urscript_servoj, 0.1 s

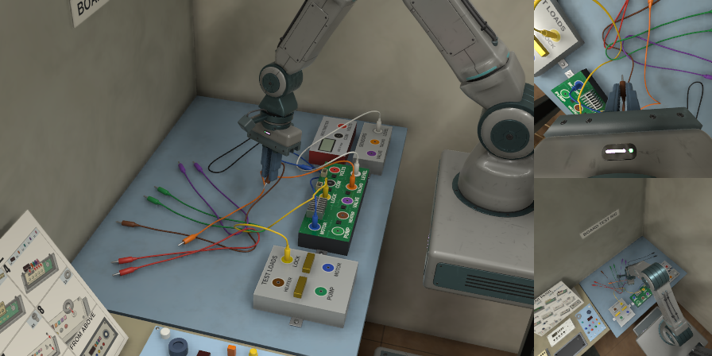R joints 7 36 1 116 14 26 97, 523 -25 129, 6 11 -99, 90 -44 1, 10. Torso joints 607. Base. Camera 215 1172 1008, 21 -78 -58, -96 -26 1
servoj([0.1164, 0.6290, 0.0095, 2.0239, 0.2468, 0.4526, 1.6935])
rq_move(231)
set_torso([0.607])
set_base([0.000, 0.000, 0.0000])

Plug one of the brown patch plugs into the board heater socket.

servoj([-0.0977, 0.5813, -0.1649, 2.1031, 0.0989, 0.4735, 1.8140])
rq_move(255)
set_base([0.000, 0.000, -0.0002])
